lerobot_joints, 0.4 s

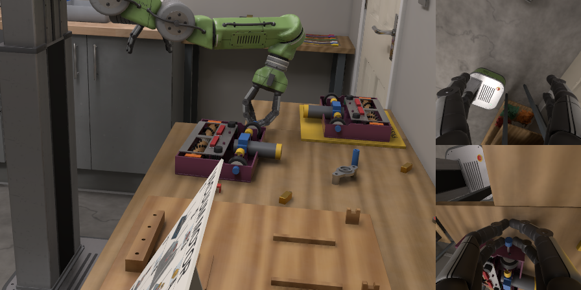R joints -19 23 32 36 116 143 143, 516 -81 31, -27 -22 -94, 96 -7 -26, 0, tips 18 -5 146, 18 8 146, -18 14 147, -18 -13 146. L joints 88 -37 75 72 126 140 -119, 90 529 85, 0 0 -100, 92 39 0, 126, tips 18 74 147, 18 -74 147, -18 -74 147, -18 74 147. Torso joints 729. Base. Camera 558 -1608 524, -9 93 -35, 99 11 4
{"right_j1.pos": -18.9, "right_j2.pos": 23.4, "right_j3.pos": 32.3, "right_j4.pos": 35.7, "right_j5.pos": 116.0, "right_j6.pos": 143.3, "right_j7.pos": 143.5, "right_grip.pos": 0, "right_thumb_x.pos": 18.4, "right_thumb_y.pos": -4.6, "right_thumb_z.pos": 145.7, "right_index_x.pos": 18.4, "right_index_y.pos": 8.4, "right_index_z.pos": 146.0, "right_middle_x.pos": -18.4, "right_middle_y.pos": 13.8, "right_middle_z.pos": 146.5, "right_ring_x.pos": -18.4, "right_ring_y.pos": -13.4, "right_ring_z.pos": 146.3, "left_j1.pos": 88.5, "left_j2.pos": -37.0, "left_j3.pos": 74.6, "left_j4.pos": 71.7, "left_j5.pos": 125.8, "left_j6.pos": 140.3, "left_j7.pos": -119.4, "left_grip.pos": 100, "left_thumb_x.pos": 18.4, "left_thumb_y.pos": 74.0, "left_thumb_z.pos": 146.6, "left_index_x.pos": 18.4, "left_index_y.pos": -74.1, "left_index_z.pos": 146.5, "left_middle_x.pos": -18.4, "left_middle_y.pos": -74.1, "left_middle_z.pos": 146.5, "left_ring_x.pos": -18.4, "left_ring_y.pos": 74.1, "left_ring_z.pos": 146.5, "t1.pos": 729.4, "forward.pos": 0.0, "left.pos": 0.0, "turn_left.pos": 0.0}

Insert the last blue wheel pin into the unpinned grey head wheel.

{"right_j1.pos": -18.6, "right_j2.pos": 23.1, "right_j3.pos": 32.6, "right_j4.pos": 35.7, "right_j5.pos": 115.8, "right_j6.pos": 143.2, "right_j7.pos": 142.9, "right_grip.pos": 0, "right_thumb_x.pos": 18.4, "right_thumb_y.pos": -2.1, "right_thumb_z.pos": 144.5, "right_index_x.pos": 18.4, "right_index_y.pos": 4.6, "right_index_z.pos": 144.4, "right_middle_x.pos": -18.4, "right_middle_y.pos": 8.5, "right_middle_z.pos": 145.3, "right_ring_x.pos": -18.4, "right_ring_y.pos": -7.6, "right_ring_z.pos": 144.6, "left_j1.pos": 88.5, "left_j2.pos": -36.9, "left_j3.pos": 74.5, "left_j4.pos": 71.7, "left_j5.pos": 125.9, "left_j6.pos": 140.2, "left_j7.pos": -119.5, "left_grip.pos": 100, "left_thumb_x.pos": 18.4, "left_thumb_y.pos": 74.0, "left_thumb_z.pos": 146.6, "left_index_x.pos": 18.4, "left_index_y.pos": -74.1, "left_index_z.pos": 146.5, "left_middle_x.pos": -18.4, "left_middle_y.pos": -74.1, "left_middle_z.pos": 146.5, "left_ring_x.pos": -18.4, "left_ring_y.pos": 74.1, "left_ring_z.pos": 146.5, "t1.pos": 729.4, "forward.pos": 0.0, "left.pos": 0.0, "turn_left.pos": 0.0}
